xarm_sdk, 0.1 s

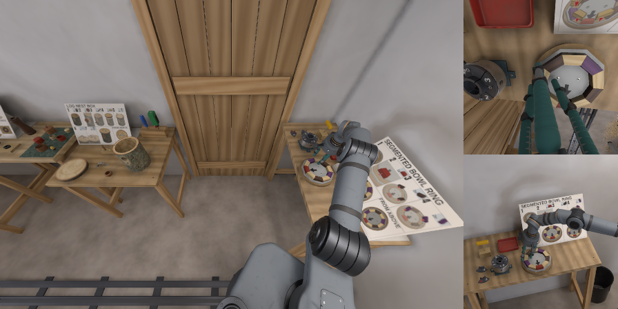R 787 100 61, 22 7 -97, -22 -97 -12, 52. Base. Camera 3 212 821, 52 35 -78, 57 -82 0
arm.set_servo_cartesian([786.9, 99.6, 61.3, -173.1, -11.7, -14.0])
arm.set_gripper_position(344)
base.move(0.0, 0.0, 0.0)

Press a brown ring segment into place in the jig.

arm.set_servo_cartesian([774.1, 97.0, 107.4, -174.3, -10.0, -13.7])
arm.set_gripper_position(607)
base.move(0.0, 0.1, 0.0)
